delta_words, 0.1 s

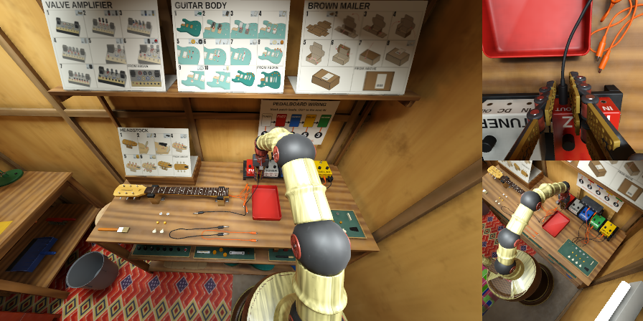R 114 829 676, 0 100 -1, -100 0 1, 20. Base. Camera 900, 0 71 70, 100 0 0

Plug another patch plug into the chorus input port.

R up 16 near 1 tipaway 0
